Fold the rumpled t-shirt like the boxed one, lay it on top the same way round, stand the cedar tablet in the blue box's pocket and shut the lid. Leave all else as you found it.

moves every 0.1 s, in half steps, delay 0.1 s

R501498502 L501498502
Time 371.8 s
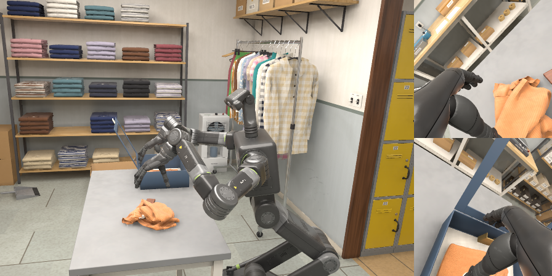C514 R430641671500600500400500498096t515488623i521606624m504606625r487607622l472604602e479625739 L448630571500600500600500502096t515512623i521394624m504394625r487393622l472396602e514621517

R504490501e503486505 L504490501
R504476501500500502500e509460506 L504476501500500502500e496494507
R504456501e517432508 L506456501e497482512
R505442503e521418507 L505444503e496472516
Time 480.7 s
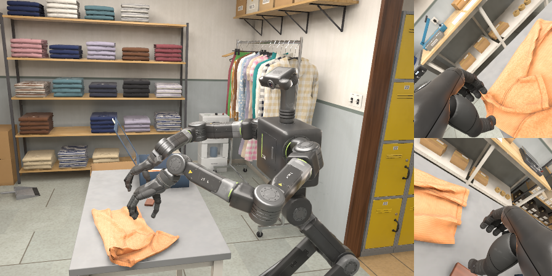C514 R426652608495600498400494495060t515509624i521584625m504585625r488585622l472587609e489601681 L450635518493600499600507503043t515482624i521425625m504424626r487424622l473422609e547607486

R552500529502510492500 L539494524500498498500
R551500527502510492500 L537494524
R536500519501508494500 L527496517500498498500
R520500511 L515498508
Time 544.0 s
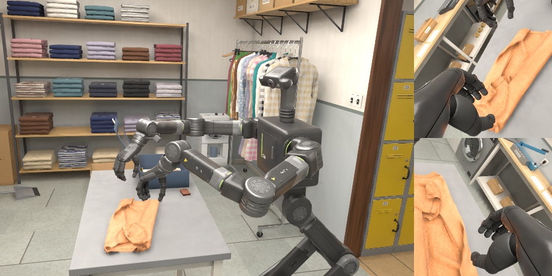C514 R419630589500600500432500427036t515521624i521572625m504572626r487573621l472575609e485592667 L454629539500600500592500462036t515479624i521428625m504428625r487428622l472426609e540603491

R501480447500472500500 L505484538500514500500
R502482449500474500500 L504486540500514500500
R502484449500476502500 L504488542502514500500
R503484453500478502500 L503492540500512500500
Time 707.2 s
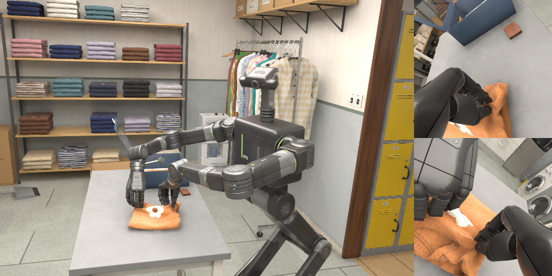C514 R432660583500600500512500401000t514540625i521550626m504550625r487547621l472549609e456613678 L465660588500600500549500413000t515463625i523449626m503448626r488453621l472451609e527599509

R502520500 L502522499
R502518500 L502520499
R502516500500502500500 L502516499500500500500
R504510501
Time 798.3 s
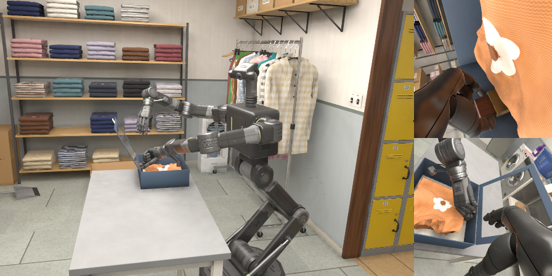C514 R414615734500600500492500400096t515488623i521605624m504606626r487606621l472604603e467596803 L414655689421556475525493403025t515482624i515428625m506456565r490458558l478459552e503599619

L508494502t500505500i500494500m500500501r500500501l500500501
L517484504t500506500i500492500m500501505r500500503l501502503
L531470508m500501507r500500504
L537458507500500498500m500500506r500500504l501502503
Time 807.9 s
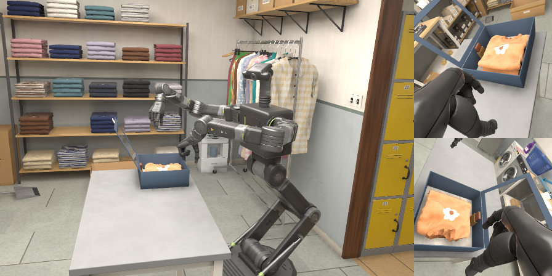C514 R429607735499600497482497402047t515502627i515585625m506543574r490540566l479539559e483595806 L481625638508599513585500447036t515488624i515419625m506457574r490460566l478461559e565581582

R477450468495520505500t500503498i500488500
R476448465495522505500t500508499i500495500
R474450465495522505500t500511500i500496500
R470452462495522505500t500512500
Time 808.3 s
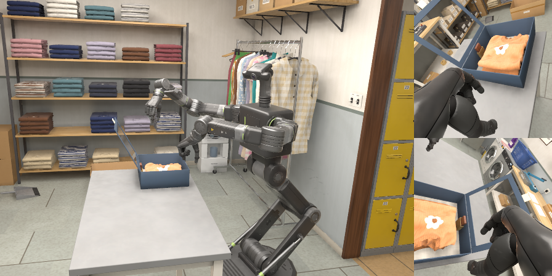C514 R424598729496600494469493405034t515509624i515573625m506543574r490540566l479539559e479592801 L481625638508599513585500447036t515488624i515419625m506457574r490460566l478461559e565581582

R471454460495522505500t500511500
R469456457495522505500t500502500i500495499
R467460457495524505500t500505499i501492498m500500498r500500497l500500498
R466464455494524507500t500503500i500501500m500501500r500501500l500499500
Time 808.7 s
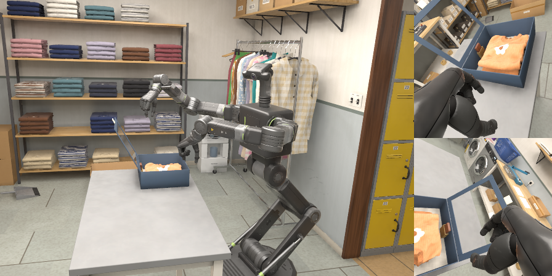C514 R417589721492599491455488411022t515519624i515569625m506543574r490540566l479539559e475588794 L481625638508599513585500447036t515488624i515419625m506457574r490460566l478461559e565581582

R464464452494526507500t500503500i500499500l500500501e485476459
R463466450494526507500t500506499i500496499m500501499r500501499l500500499e484472455
R460466447492528506500t500501500i500501500m500500501r500500501l500500501
R458468444492528506500i499504501
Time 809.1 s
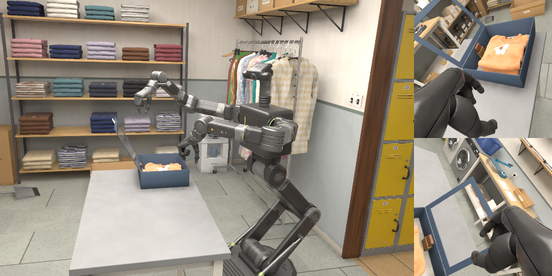C514 R410583712487599489442484421015t515524624i516566624m506544573r490541565l479539559e472583785 L481625638508599513585500447036t515488624i515419625m506457574r490460566l478461559e565581582

R459468442492528506500i499505501l500500501
R459472442494528507500
R456476444494526507500
R456478446492526506500
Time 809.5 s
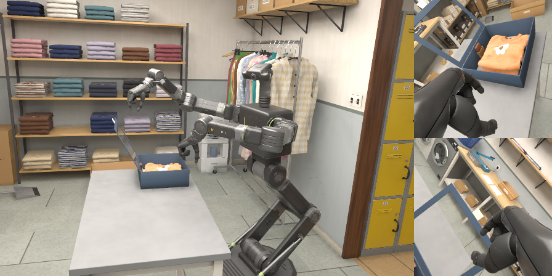C514 R401578701481597488429478434019t515523624i515571625m506543574r490540567l479539560e470579774 L481625638508599513585500447036t515488624i515419625m506457574r490460566l478461559e565582582

R457482450492526506500
R458486453494526507500
R457492456495524505500
R458498461495520505500
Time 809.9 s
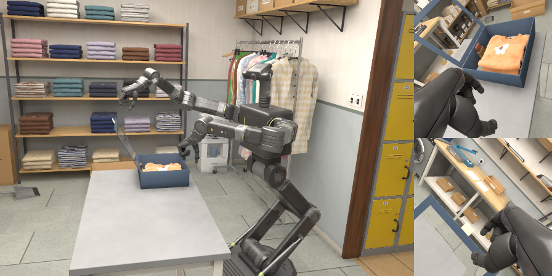C514 R392575691476596487419473447019t515523624i515571625m506543574r490540567l479539560e469575761 L481625638508599513585500447036t515488624i515419625m506457574r490460566l478461559e565582582

R457506465495516505500
R459514467497514505500
R460518471497512503500
R461522474497512503500
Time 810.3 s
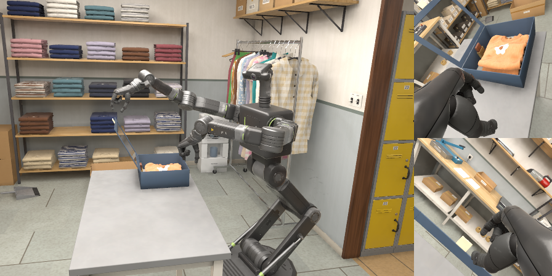C514 R383577684472595487415470457019t515523624i515571625m506543574r490540567l479539560e470572749 L481625638508599513585500447036t515488624i515419625m506457574r490460566l478461559e565582582

R463522476497510503500
R468522480497508503500
R481514487500506502500
hold
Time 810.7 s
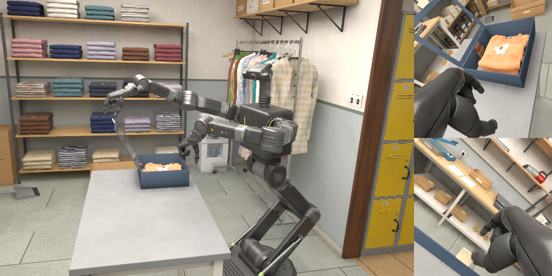C514 R376581679471595487413468463019t515523624i515571625m506543574r490540567l479539560e473570736 L481625638508599513585500447036t515488624i515419625m506457574r490460566l478461559e565582582

hold
hold
hold
hold
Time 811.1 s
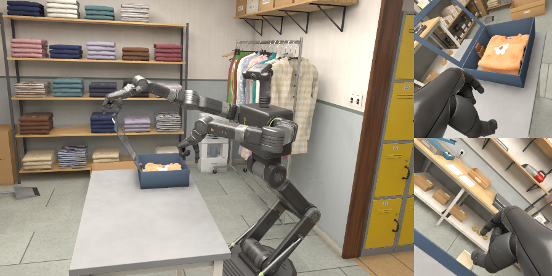C514 R375582679470595488413468464019t515523624i515571625m506543574r490540567l479539560e475569731 L481625638508599513585500447036t515488624i515419625m506457574r490460566l478461559e565582582

hold
R505498505
R506498508
hold
hold
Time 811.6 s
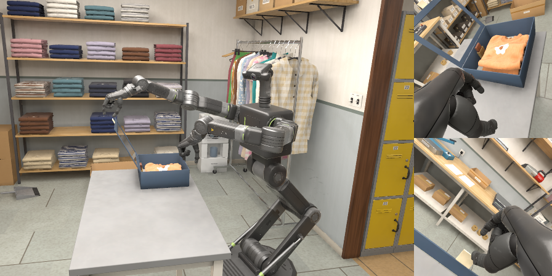C514 R375582679470595488412468464019t515523624i515571625m506543574r490540567l479539560e474569733 L481625637508599513585500447036t515488624i515419625m506457574r490460566l478461559e565582582

R503500503
hold
R506500501
R505504503
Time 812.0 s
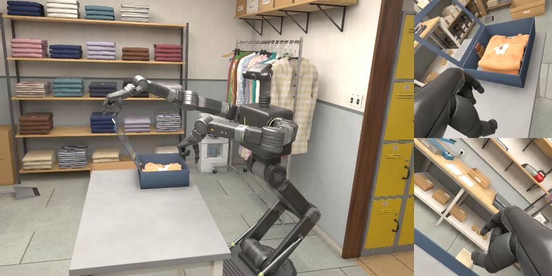C514 R375582679470595488413468464019t515523624i515571625m506543574r490540567l479539560e474570733 L481625638508599513585500447036t515488624i515419625m506457574r490460566l478461559e565582582

R507508504
R509510504
R509510504498500501500
R509510504
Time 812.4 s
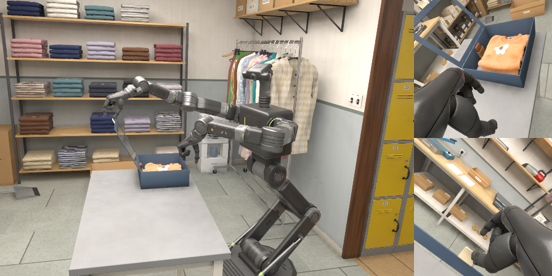C514 R376583679470595488412468464019t515523624i515571625m506543574r490540567l479539560e472572737 L481625638508599513585500447036t515488624i515419625m506457574r490460566l478461559e565582582

R509510504
R510508502
R507510504
R508510502e496504509
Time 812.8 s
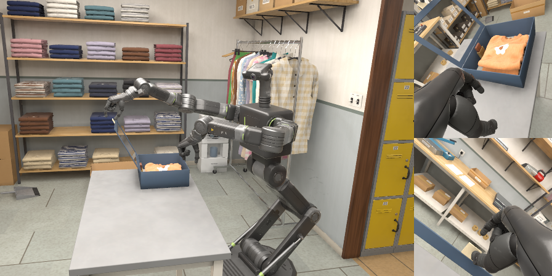C514 R377586680470594487413467464019t515523624i515571625m506543574r490540567l479539560e470576741 L481625638508599513585500447036t515488624i515419625m506457574r490460566l478461559e565582582

R508510502e497504512
R509508504
R509510504
R509510504
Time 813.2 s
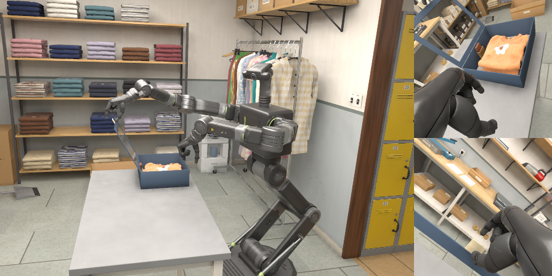C514 R378588680470594487413467464019t515523624i515571625m506543574r490540567l479539560e469577744 L481625638508599513585500447036t515488624i515419625m506457574r490460566l478461559e566581582

R507512504
R508510502
R510508502
R510508502
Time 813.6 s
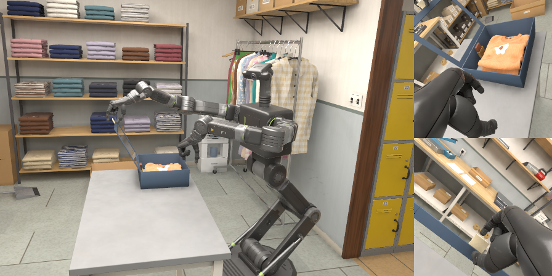C514 R379590680470594487413467464019t515523624i515571625m506543574r490540567l479539560e469579747 L481625638508599513585500447036t515488624i515419625m506457574r490460566l478461559e566581582

R509508504
R507510504
R507508504
hold
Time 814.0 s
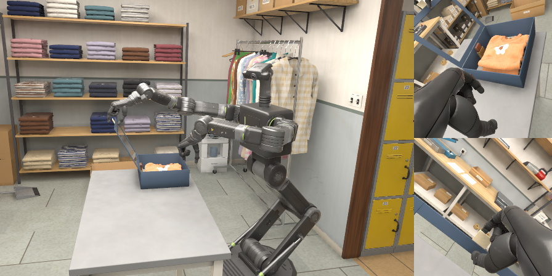C514 R381592680470594487413467464019t515523624i515571625m506543574r490540567l479539560e468581749 L481625638508599513585500447036t515488624i515419625m506457574r490460566l478461559e566581582

hold
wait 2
R502496500
hold
R502496499
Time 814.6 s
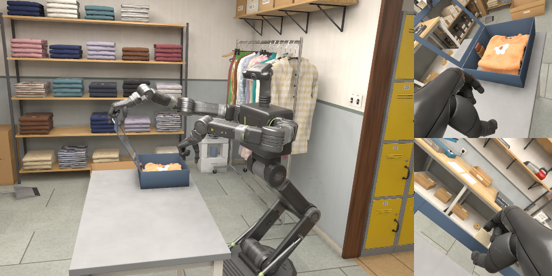C514 R381593681470594487413467464019t515523624i515571625m506543574r490540567l479539560e468582750 L481625638508599513585500447036t515488624i515419625m506457574r490460566l478461559e566581582

R502496500
hold
hold
R501494502t500505500i500495500
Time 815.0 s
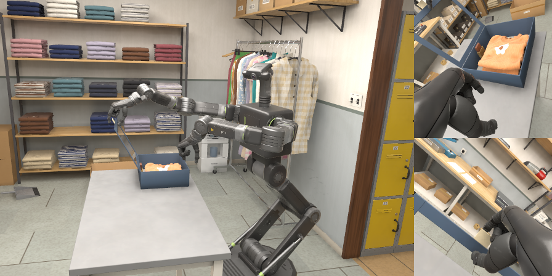C514 R381593680470594487413467464019t515523624i515571625m506543574r490540567l479539560e468581750 L481625638508599513585500447036t515488624i515419625m506457574r490460566l478461559e566581582

R501490502
R503488503t500505500i500495500
R507490504i500496499r500500499
R513492505t500507498i501492498m500500497r500500497l500500498
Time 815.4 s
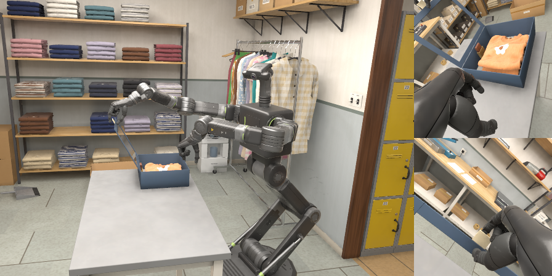C514 R381592680470594487413467464012t515528624i515566626m506543574r490540567l479539560e468581749 L481625638508599513585500447036t515488624i515419625m506457574r490460566l478461559e566581582

R517490506500498500500t500499500i500499500m501500500r500500499l501500500
R523488508t500503499i500497499m500500499l500500499
R525486506500498502500t500505499i500495499m500500497r500500497l500500498
R529486507500498502500l501500497
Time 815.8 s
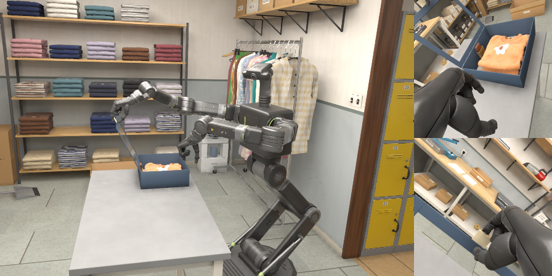C514 R384590681470594487413467463007t515531623i516562624m506543573r490540565l479539559e468581752 L481625638508599513585500447036t515488624i515419625m506457574r490460566l478461559e566581582

R529486507500496502500t500496501i500504501m500500502r500500502l500500501
R531484510t500494502i499506502m500499503r500500502l500500502
R533484510500496500500m500500502
R533486508500496502500m500501502r500500501l500500501e501496529
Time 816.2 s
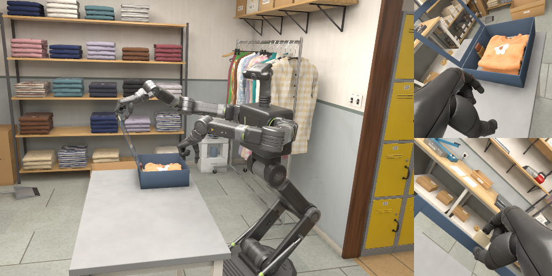C514 R388588682469594486414466462007t515531624i516563625m506543573r491540565l479539558e468582757 L481625638508599513585500447036t515488624i515419625m506457574r490460566l478461559e566581582

R535488509500496502500m500501501
R533488508498496501500
R533488510498496500500
R531490510500496500500
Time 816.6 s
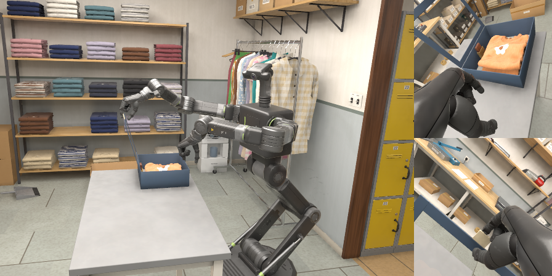C514 R395586684468593485416464460010t515529625i515565626m506544574r491540566l479539559e468581763 L481625638508599513585500447036t515488624i515419625m506457574r490460566l478461559e565581582

R529492507500496502500
R527492507500496502500
R523494506500496502500
hold
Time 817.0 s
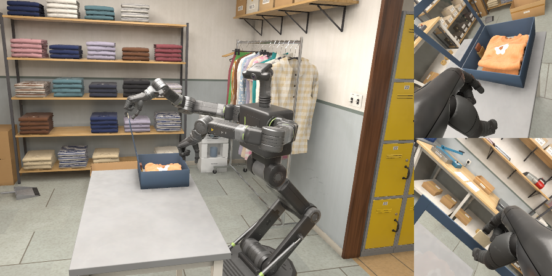C514 R400584685467593484417463458010t515529625i515565626m506544574r491540566l479539559e468582767 L481625638508599513585500447036t515488624i515419625m506457574r490460566l478461559e565581582

hold
R504498501
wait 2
R514496503498498500500
R525494506498496500500
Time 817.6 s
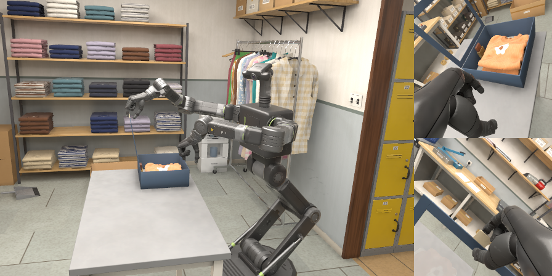C514 R401584686467593483417463457010t515529625i515565626m506544574r491540566l479539559e468582769 L481625638508599513585500447036t515488624i515419625m506457574r490460566l478461559e565581582

R535492509498494500500
R536494511500494502500
R538496512500494502500
R539498510500492502500
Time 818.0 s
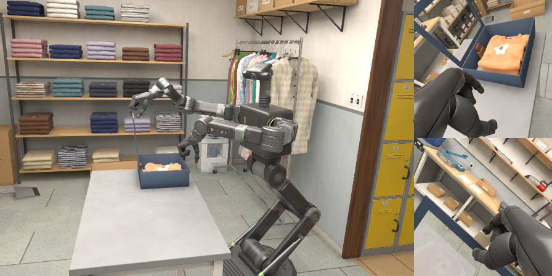C514 R407583687468593481419463455010t515529625i515565626m506544574r491540566l479539559e469583773 L481625638508599513585500447036t515488624i515419625m506457574r490460566l478461559e565581582

R543498511500492502500
R545498511497490503500
R546500513497490503500e509504537
R548502514497488503500
